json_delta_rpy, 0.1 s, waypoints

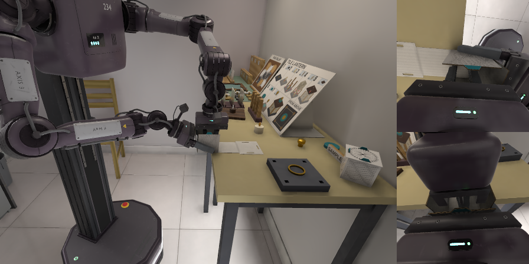R 496 61 922, 84 34 -42, 37 -93 0, 83. L 497 59 918, 0 0 -100, -93 -37 0, 26. Base. Camera 674 -575 1299, -30 84 -45, 94 35 3

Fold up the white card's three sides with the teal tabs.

{"right": {"position": {"x": 9.3, "y": 2.8, "z": -3.5}, "rotation": {"roll": -0.1, "pitch": 0.2, "yaw": 0.0}}, "left": {"position": {"x": -1.2, "y": -0.1, "z": -4.1}, "rotation": {"roll": 0.0, "pitch": 0.1, "yaw": -0.6}}, "base": {"forward": 0.0, "left": -0.3, "turn_left": 0.0}}
